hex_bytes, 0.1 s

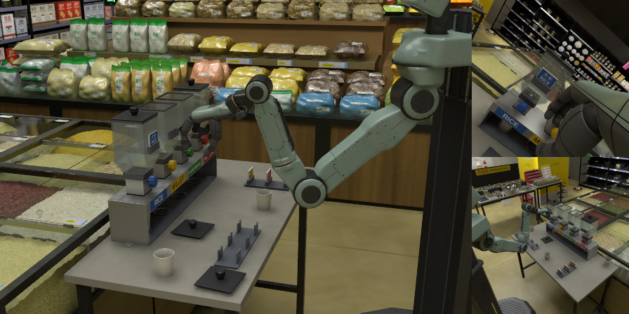R -119 519 1645, -27 96 11, -92 -29 26, 44, tips 20 25 148, 30 88 150, 8 88 150, -13 48 80. Base. Camera 1512, 0 32 95, 100 1 0

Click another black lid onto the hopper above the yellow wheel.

8DE76988885C8077E69EE800800800800800800800800800800800800800800800
